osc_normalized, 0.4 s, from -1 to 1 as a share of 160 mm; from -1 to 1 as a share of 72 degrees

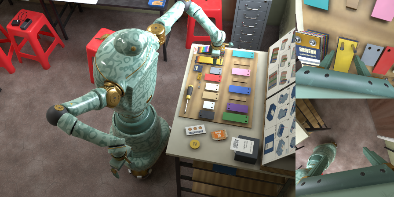R 317 -474 228, 0 0 -100, 0 -100 0, 110. L 364 488 34, 0 0 -100, 29 -96 0, 62. Base. Camera 871 -901 1701, -36 45 -82, 85 51 -9

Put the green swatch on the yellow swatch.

[0.000, 0.000, 0.000, 0.000, 0.000, 0.000, -1.00, 0.117, -0.138, 0.314, 0.000, 0.000, 0.000, -0.01, 0.000, 0.000, 0.000]
